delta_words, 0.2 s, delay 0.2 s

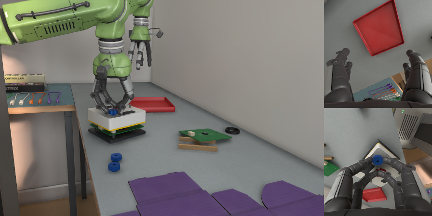R -118 178 656, 1 98 20, -100 0 8, 19, tips 19 -18 146, 18 17 146, -18 5 146, -18 -6 146. L -85 100 1040, 0 100 0, -24 0 -97, 126, tips 18 74 147, 18 -74 147, -18 -74 147, -18 74 147. Base. Camera 270, 1 26 97, 100 -4 0

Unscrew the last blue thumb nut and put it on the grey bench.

R left 15 down 1 near 6 ccw 56 close 15t500510496i500486495m500486493r500514493 L right 0 tipaway 0 B500500500
